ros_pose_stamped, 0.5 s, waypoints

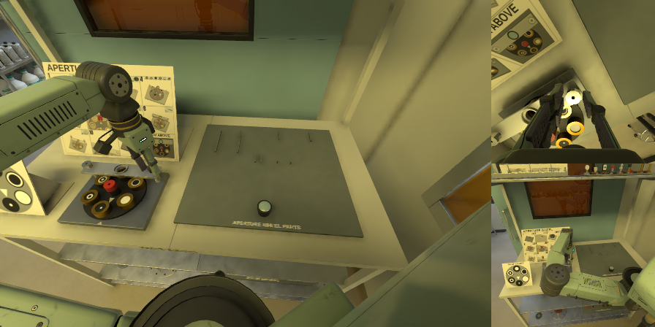R 687 19 886, 0 0 -100, -91 -42 0, 33. Base. Camera 225 -38 1310, 59 -32 -74, -48 -88 0
pose: {position: {x: 0.6871, y: 0.0192, z: 0.8860}, orientation: {x: -0.842, y: 0.539, z: -0.002, w: 0.000}}
gripper: {position: 0.0332}
base: {forward: 0.0000, left: 0.0000, turn_left: 0.000}

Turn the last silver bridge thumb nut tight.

pose: {position: {x: 0.6871, y: 0.0194, z: 0.8861}, orientation: {x: -0.843, y: 0.538, z: -0.001, w: 0.000}}
gripper: {position: 0.0133}
base: {forward: 0.0001, left: 0.0000, turn_left: 0.000}
